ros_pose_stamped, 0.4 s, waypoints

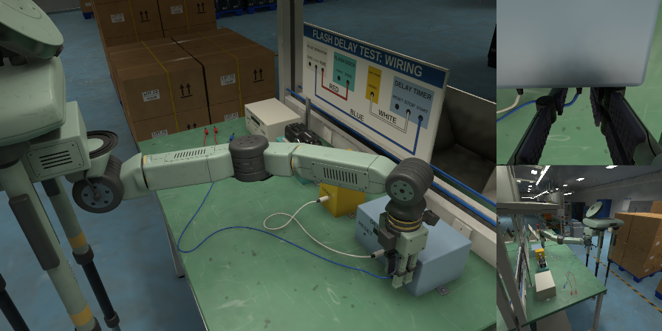R 776 -409 59, 4 0 -100, -2 -100 0, 27. Base. Camera 292 -836 720, 30 79 -53, 92 -39 -7
pose: {position: {x: 0.7757, y: -0.4095, z: 0.0588}, orientation: {x: 1.000, y: -0.010, z: 0.022, w: 0.001}}
gripper: {position: 0.0267}
base: {forward: 0.0000, left: 0.0000, turn_left: 0.000}

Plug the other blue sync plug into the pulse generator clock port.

pose: {position: {x: 0.7406, y: -0.3935, z: 0.1054}, orientation: {x: 0.998, y: 0.013, z: 0.052, w: 0.018}}
base: {forward: 0.0001, left: 0.0000, turn_left: 0.000}
